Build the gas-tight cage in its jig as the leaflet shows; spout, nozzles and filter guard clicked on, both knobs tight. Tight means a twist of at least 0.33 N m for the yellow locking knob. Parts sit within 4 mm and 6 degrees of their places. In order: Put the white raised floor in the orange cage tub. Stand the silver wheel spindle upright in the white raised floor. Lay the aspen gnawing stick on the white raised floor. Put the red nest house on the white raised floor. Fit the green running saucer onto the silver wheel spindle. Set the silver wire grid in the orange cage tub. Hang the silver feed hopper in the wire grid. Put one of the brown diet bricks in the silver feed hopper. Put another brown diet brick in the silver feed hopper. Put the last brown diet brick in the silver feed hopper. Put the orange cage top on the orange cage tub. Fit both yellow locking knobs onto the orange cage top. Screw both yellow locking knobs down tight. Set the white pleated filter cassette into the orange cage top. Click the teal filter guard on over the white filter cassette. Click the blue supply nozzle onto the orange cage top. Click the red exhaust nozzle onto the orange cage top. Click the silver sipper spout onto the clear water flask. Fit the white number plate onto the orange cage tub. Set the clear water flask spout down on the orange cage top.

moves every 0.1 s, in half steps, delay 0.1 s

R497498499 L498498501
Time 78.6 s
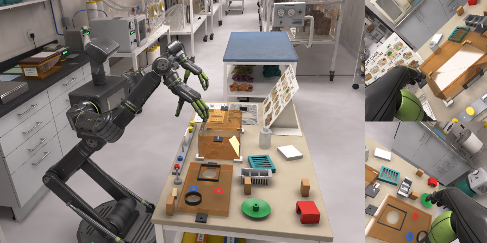C526 R499634539500600500594500466096t515488623i521606624m504606625r487607622l472604602e424632516 L507647650499600501406499533096t515512623i521394624m504394625r487393622l472396602e476629727

R498494501 L497494499
R498480501e500484500 L497482499e500484500
R498464501e500466500 L497464499e500466500
R497452499e500456500 L498450501e502456499
R497446499e502452504 L498444501e501452497
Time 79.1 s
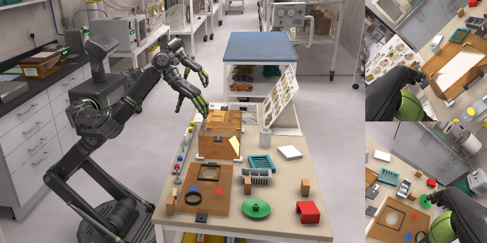C526 R499629539500600500594500467096t515488623i521606624m504606625r487607622l472604602e424628516 L507642650499600500406499534096t515512623i521394624m504394625r487393622l472396602e476626727

R498450501e502456504 L497450499e501456497
R496458502e501460502 L497458499e502462499
R496460500e500462500 L498460501e502462499
R497460499e499462498 L498460501e500460500
R497458499e500460500 L496458502e500460500
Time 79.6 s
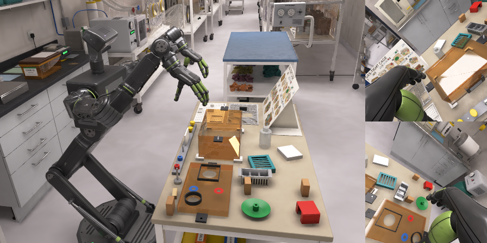C526 R499617539500600500594500466096t515488623i521606624m504606625r487607622l472604602e424616516 L507629650499600501406499534096t515512623i521394624m504394625r487393622l472396602e476614727

R497462499e500462500 L496462500e500462500
R496474500e498472496 L497474499e499468503
hold
R498496501
hold
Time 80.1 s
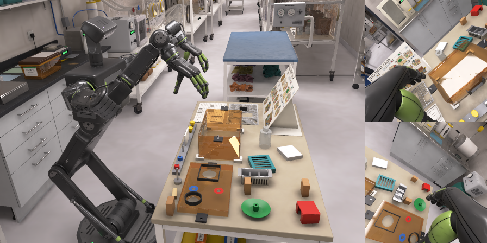C526 R499611539500600500594500466096t515488623i521606624m504606625r487607622l472604602e424608516 L507623650499600501406499533096t515512623i521394624m504394625r487393622l472396602e476605727

hold
hold
hold
R496500502502500499500
R498502505504498500500
R497504508507498501500e497500497
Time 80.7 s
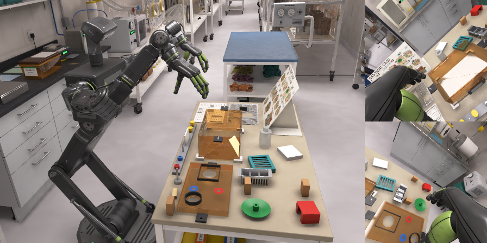C526 R499611539500600501594500467096t515488623i521606624m504606625r487607622l472604602e424608516 L507623650499600501406499534096t515512623i521394624m504394625r487393622l472396602e476606727

R496508515509496500500
R493510518513496501500e490502491
R493514523516496502500e490504491 L496498502
R493512527521496502500e493502494
R490516533526496504500e490504491
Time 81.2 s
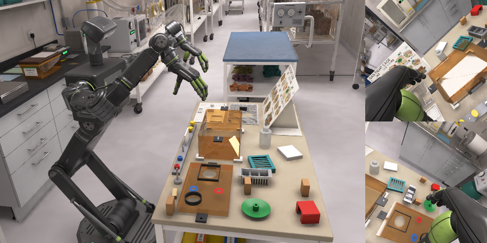C526 R499614545499599512595505470096t515488623i521606624m504606625r487607622l472604602e422609514 L507623650499600501406499534096t515512623i521394624m504394625r487393622l472396602e476605727

R486516537529494507500e487502490
R483516540532496508500e484502489
R480516544536498508500e484506488
R477512547542498510500e481508487
R474510549546500515500e478508486
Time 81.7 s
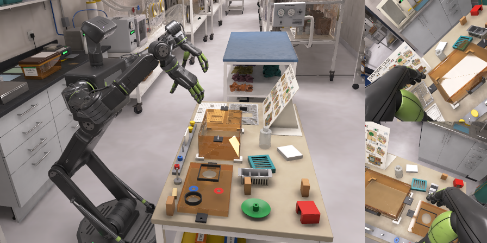C526 R495618557492591541596519477096t515488623i521606624m504606625r487607622l472604602e418610511 L507623650499600501406499534096t515512623i521394624m504394625r487393622l472396602e476606728

R470504551551502517500e478508486
R468496551555504519500e476510485
R467490550556508523500e474508485
R470480546560512526500e474510485
R472470541566514530500e474512485
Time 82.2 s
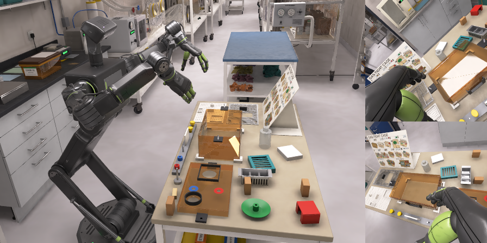C526 R487617572481558579589544489096t515488623i521606624m504606625r487607622l472604602e411612507 L507623650499600501406499533096t515512623i521394624m504394625r487393622l472396602e476606728

R478458534569516533500e469508485
R485446524571520536500e470506487
R494432516575522541500e471504489
R502422504579524544500e474506490
R512412488581526545500e474508490
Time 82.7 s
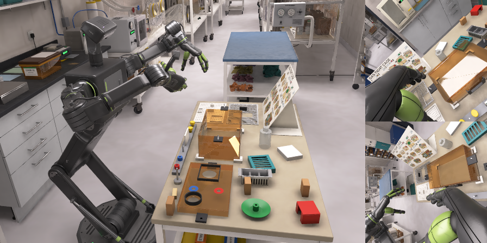C526 R484598580493482598567572518096t515488623i521606624m504606625r487607622l472604602e402614503 L507623650499600501406499533096t515512623i521394624m504394625r487393622l472396602e476606727

R523406472583528548500e474500492
R532408455587528553500e480500494
R538412442588526555500e482502495
R541424429589524557500e485502496
R543440420590522560500e483496497
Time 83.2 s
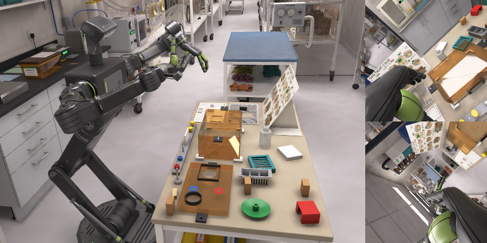C526 R494574568533427560543568559096t515488623i521606624m504606625r487607622l472604602e397614502 L507623650499600501406499534096t515512623i521394624m504394625r487393622l472396602e476605728

R542460413591520562500e483496497
R539482415591518562500e486496498
R533504417589516563500e486498498
R528528424588514564500e486496498
R520548432586512565500e483498497
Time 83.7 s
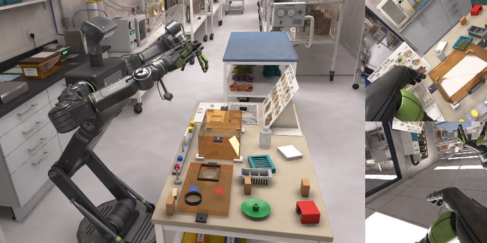C526 R507570542580442488529521594096t515488623i521606624m504606625r487607622l472604602e393613501 L507623650499600501406499533096t515512623i521394624m504394625r487393622l472396602e476606727

R511566440585512567500e483500497
R498578446579514565500e479500496
R483588457573516566500e477496497
R468596464567518567500e472496497
R455598472560518565500e471494498
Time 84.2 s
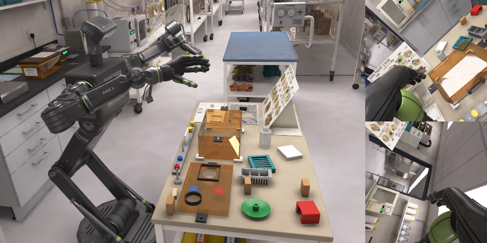C526 R507594526589519460544472585096t515488623i521606624m504606625r487607622l472604602e387612500 L507623650499600501406499534096t515512623i521394624m504394625r487393622l472396602e476605727

R444596477553518564500
R434588484547518560500
R428580491541516558500
R425570494535512554500e471498500
R425560498531510550500
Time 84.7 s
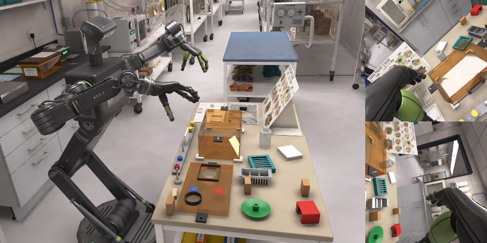C526 R487623521551582473575473560096t515488623i521606624m504606625r487607622l472604602e377613499 L507623650499600501406499533096t515512623i521394624m504394625r487393622l472396602e476606728

R425550503527510545500
R428542506524508540500
R433534508521504537500
R439528510519502533500e481496502
R447520508515502528500e486494502
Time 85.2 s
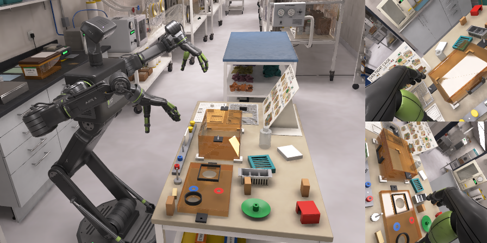C526 R469635523519598489585489552096t515488623i521606624m504606625r487607622l472604602e372614499 L507623650499600501406499534096t515512623i521394624m504394625r487393622l472396602e476606727

R453514508512502523500
R462510508511502519500
R471506509508500514500
R480504504504500509500
R488500503502500505500
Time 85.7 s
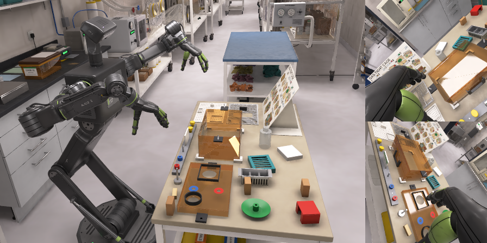C526 R458638525502600500586499550096t515488623i521606624m504606625r487607622l472604602e368615500 L507623650499600501406499534096t515512623i521394624m504394625r487393622l472396602e476606727

hold
hold
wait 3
R497496503
hold
hold
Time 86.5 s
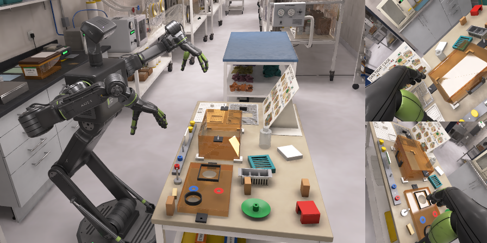C526 R457638525500600500586500550096t515488623i521606624m504606625r487607622l472604602e368615500 L507623650499600501406499534096t515512623i521394624m504394625r487393622l472396602e476606727

L503496512500506500500t500498501i500502501m500502500r500502500l500502501
L507500525500514500500t500489501i500512501m500512500r500512500l500509505
L513518544500526500500r500512500l500508504
L519538557500536500500t500486500i500512500m500512500r500512500l500507503
L522552565498540501500t500488500i500511500m500512500r500512500l501511503
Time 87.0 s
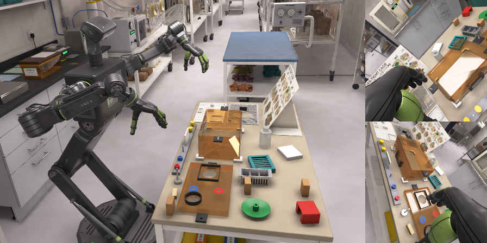C526 R457638525500600500586500550096t515488623i521606624m504606625r487607622l472604602e368615500 L509626656499600501412499547082t515502624i521406626m504405625r488404622l472404607e473609732

L522556565498540501500t500487500i500512500m500512500r500512500l500513502
L521556561499538498500t500486500i500512500m500512500r500512500l500512501
L518556555499538498500t500487500i500511500m500512500r500512500
L517556554500536500500t500489500i500512500m500512500r500512500l500508499
L517556554500534500500t500491500i500512500m500512500r500512500l500509499
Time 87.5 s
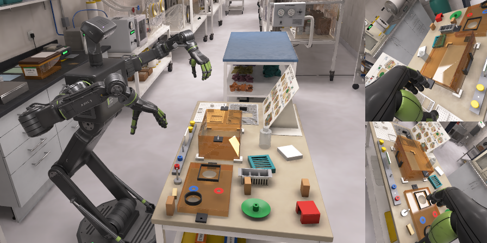C526 R457638526500600500586500550096t515488623i521606624m504606625r487607622l472604602e368615500 L515641672499600500434499575045t515482624i521423626m504422625r488422622l473421610e460620746

L517556554500534500500t500491500i500506500m500507500r500507500l500510500
L516556552500534500500t500498500i500506500m500505500r500505500l500505500
L516556552500534500500t500497500i500503500m500504500r500503500l500503500
L516558552500534500500t500498499i500503499m500502499r500503500
L516560552499534498500t501485497i500508498m500504499
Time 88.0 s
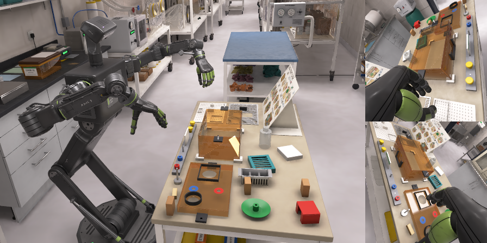C526 R457638526500600500586500550096t515488623i521606624m504606625r487607622l472604602e368615500 L520657686498600500461499592026t515474624i521434626m504434625r488433622l473432609e454624750

L516562552499534498500t500496499i500503499m500502499
L517564554502534499500t501488497i500506498m500504499
L519566553502536499500t499506502i500496501m500499501
L519572553500538500500
L517576554500536500500i500495502e536512477
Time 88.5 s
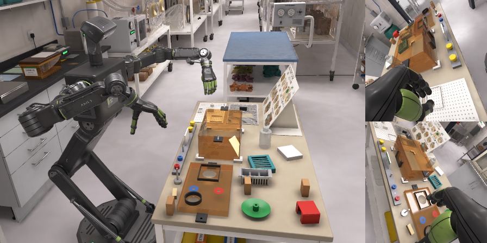C526 R457638526500600500586500550096t515488623i521606624m504606625r487607622l472604602e368615500 L525675701498600500492500600014t516466623i521438624m504436625r488434622l473432609e457627748

L517580554500534500500
L518578549501532497500
L511568535501524497500
L504546518502514499500
L501520506
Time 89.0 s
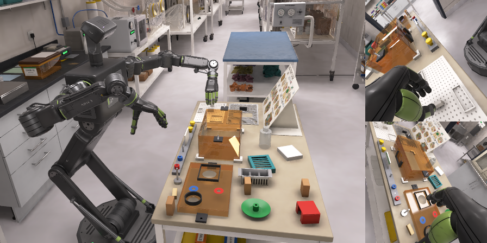C526 R457638526500600500586500550096t515488623i521606624m504606625r487607622l472604602e368615500 L530695713498600500519500598022t515471625i521435626m504435625r488434622l473432609e467632741

L498504501
hold
hold
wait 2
L498496501
L497494499
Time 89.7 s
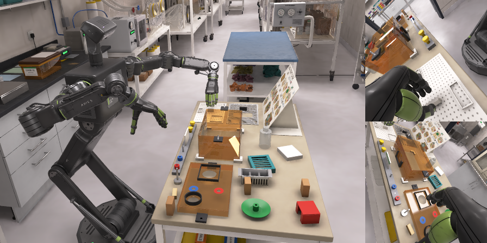C526 R457638526500600500586500550096t515488623i521606624m504606625r487607622l472604602e368615500 L530697713498600501521500598022t515471625i521435626m504435625r488434622l473432609e468633739

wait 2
L498498501
hold
L497504499
L497516497499500498500
L498526496
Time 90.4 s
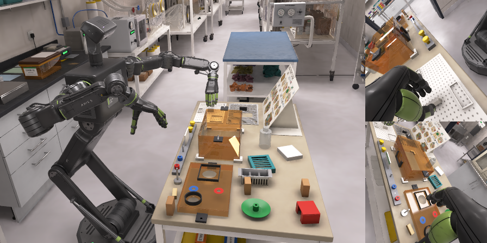C526 R457638526500600500586500550096t515488623i521606624m504606625r487607622l472604602e368615500 L530697713498600501521500598022t515471625i521435626m504435625r488434622l473432609e468633739

L498534496
L497532497
L497524499
L498512501499500498500
hold
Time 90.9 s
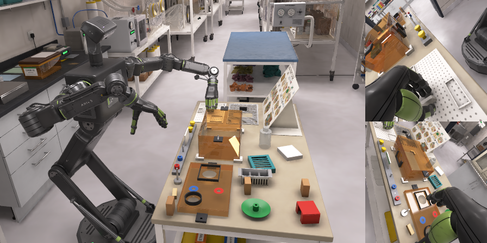C526 R457638526500600500586500550096t515488623i521606624m504606625r487607622l472604602e368615500 L530705712499600500520500598022t515471625i521435626m504435625r488434622l473432609e468636738

hold
hold
Lt500494500i500506500m500505500r500505500l500505500
hold
Lt500494500i500506500m500505500r500505500l500505500
Lt500494500i500506500m500506500r500505500l500505500
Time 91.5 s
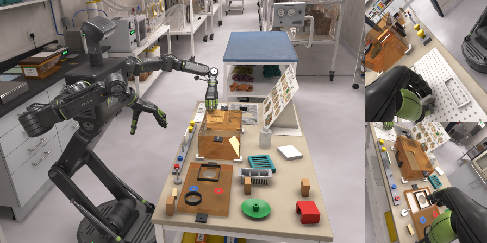C526 R457638526500600500586500550096t515488623i521606624m504606625r487607622l472604602e368615500 L530706712500600500521500598014t515468625i521439626m504438626r488438622l473436609e468637738

Lt500495500i500506500m500505500r500505500l500505500
Lt500495500i500506500m500506500r500505500l500505500
Lt500498499i500503499m500501499r500508500l500507500
Lt501490496i500506497m500502498l500507500
Lt502481493i499509496m500504498r500503499
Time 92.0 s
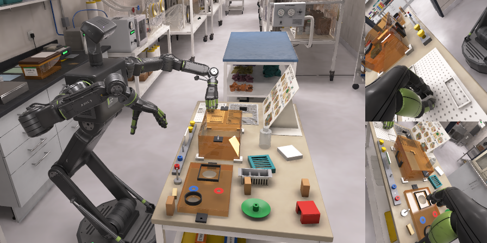C526 R457638526500600500586500550096t515488623i521606624m504606625r487607622l472604602e368615500 L530705712500600500521500598005t515464625i521444627m504444626r487444622l472443609e468637738

Lt503475490i499511496m500505498r501504498
Lr501505498
Li499511496r501505498
Lm501505498
hold
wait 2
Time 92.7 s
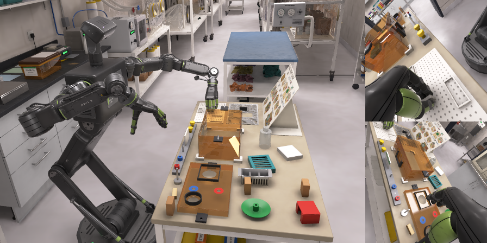C526 R457638526500600500586500550096t515488623i521606624m504606625r487607622l472604602e368615500 L530705713500600500521500598003t515463625i521445626m505445625r487446622l472448609e468637738

L497480499
L497458499
L499424498e492470512
L498396495t501479491i499514494e490462513
L496380482
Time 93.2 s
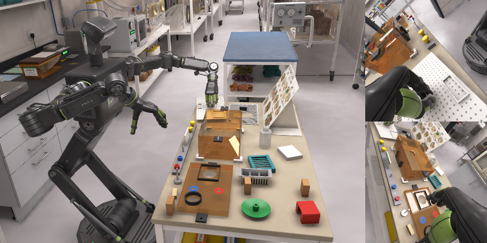C526 R457638526500600500586500550096t515488623i521606624m504606625r487607622l472604602e368615500 L530695712500600500521500598003t516462624i521444626m505445625r488447622l472448609e467633740

L494378468
L492386449
L491396432502500499500
L490410415504500498500
Re500502500 L489422402e523476479
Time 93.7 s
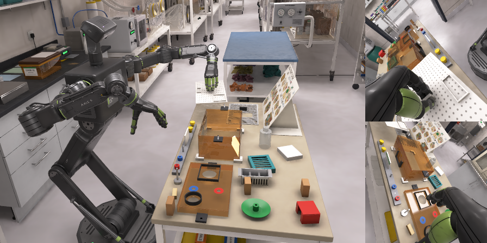C526 R457638526500600500586500550096t515488623i521606624m504606625r487607622l472604602e368615500 L528665699500600501520499598002t516462624i520444626m505445625r488448622l472448609e466626741

L488436394502500499500
L487446388t500479492m500505497
L487458383501500497500
L488470380503500497500
L486478379e542486446
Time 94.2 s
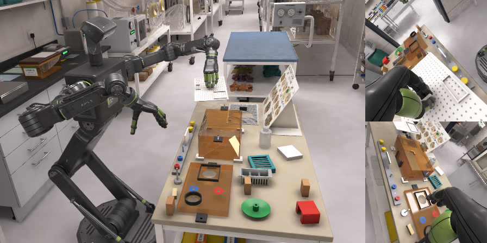C526 R457638526500600500586500550096t515488623i521606624m504606625r487607622l472604602e368615500 L526651666502600504520496598002t516462624i520444626m504445625r488448622l472448609e477621730

L485486378501498497500e540482443
L485494378501498497500e540484436
L485502378501500497500e539490430
L487512381501500497500t499479492r500502499e535496427
L489522391501500497500e531498427
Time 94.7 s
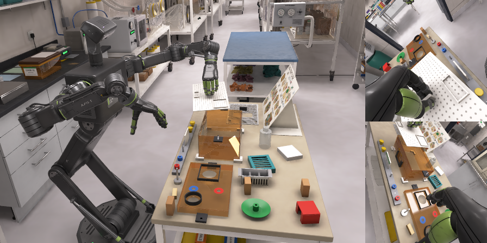C526 R457638526500600500586500550096t515488623i521606624m504606625r487607622l472604602e368615500 L523650636503600506520493598002t516462624i520444626m504445625r488448622l472448609e485617716

L492528423e520506447
L494526457
L496516486
L497502499499500498500
L500498504
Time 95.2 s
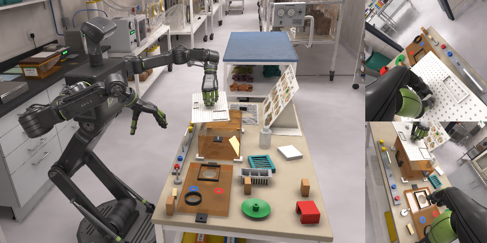C526 R457638525500600500586500550096t515488623i521606624m504606625r487607622l472604602e368615500 L521656621504600507519492598003t515462625i520444626m504445625r487447622l472448609e490618704

hold
hold
hold
R499498503
L498496505
hold
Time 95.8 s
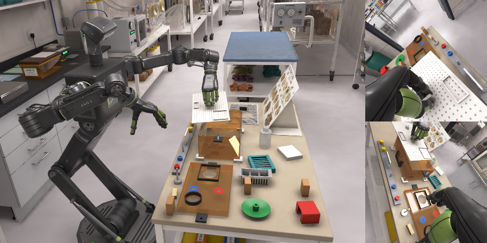C526 R457638525500600500586500550096t515488623i521606624m504606625r487607622l472604602e368615500 L521657621505600507519492598003t515462625i520444626m504445625r487447622l472448609e490618704

hold
hold
Lt498479492r501503499 B502504499
B506515497
B512530493
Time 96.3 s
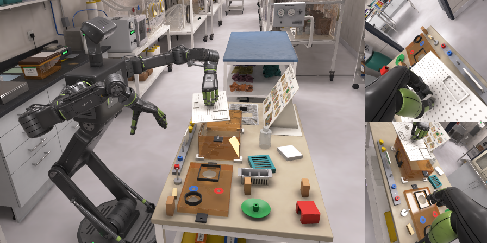C526 R457638526500600501587500550096t515488623i521606624m504606625r487607622l472604602e368615500 L522656622505600507520492598003t515462625i520444626m504445625r488447622l472448609e491618705

B517541491
B519545491
B518541492
B513530494
B506514497
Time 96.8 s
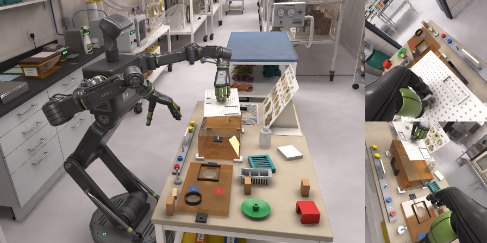C526 R472638543499600499588501548096t515488623i521606624m504606625r487607622l472604602e380615516 L539657636504600506522493597003t515462625i520444626m504445625r488447622l472448609e507619718

hold
hold
hold
hold
hold
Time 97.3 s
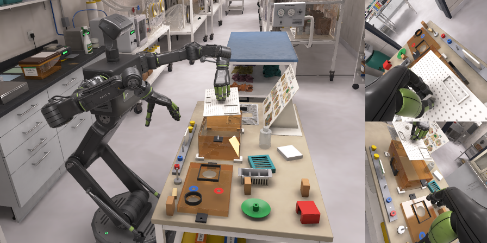C526 R470638541500600501588500547096t515488623i521606624m504606625r487607622l472604602e381615519 L538656635505600507523492597003t515462625i520444626m504445625r488447622l472448609e510618719

hold
hold
hold
hold
L496496480500502500500
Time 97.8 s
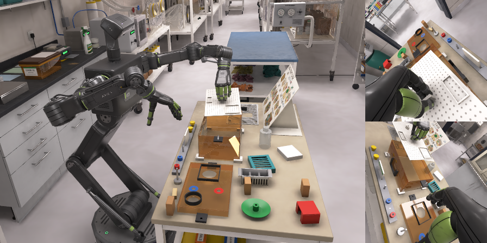C526 R471638542500600500588500547096t515488623i521606624m504606625r487607622l472604602e381615519 L539656636505600507523492597003t515462625i520444626m504445625r488447622l472448609e510618720

L493498455500506500500
L488514420500510500500
L484534400499512498500
L485542417499512498500e509516426
L490538452e505512452
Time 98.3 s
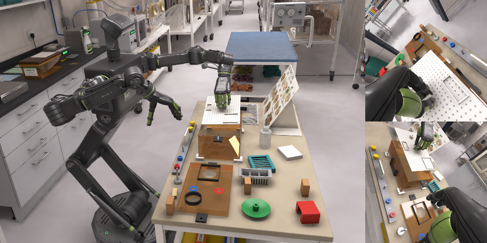C526 R471638542500600500588500547096t515488623i521606624m504606625r487607622l472604602e381615519 L536662617505600507530492595003t515462625i520444626m504445625r488447622l472448609e513620705

L496520482499502498500
hold
Lt499479491i500513495m500505498r500504498
hold
L499500503
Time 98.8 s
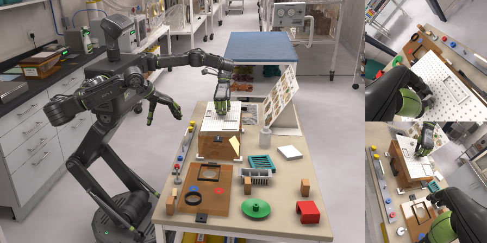C526 R471638542500600500588500547096t515488623i521606624m504606625r487607622l472604602e381615519 L536666613506600506532492594003t515462625i520444626m504445625r487447622l472448609e513622700

L500508504
L501518506
L501522506
L499520503
L496510495
